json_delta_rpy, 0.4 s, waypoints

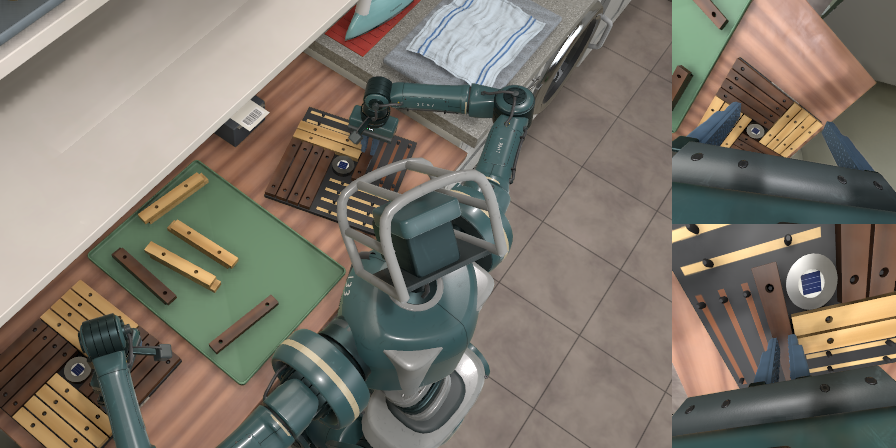R 424 -381 892, 1 0 -100, 93 38 0, 13. L 321 432 1058, 0 0 -100, -53 85 0, 110. Base. Camera -206 563 2399, 31 -41 -86, -73 -68 6

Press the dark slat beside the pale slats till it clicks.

{"right": {"position": {"x": 0.1, "y": 0.0, "z": -6.9}}, "base": {"forward": -0.1, "left": -0.1, "turn_left": 0.0}}
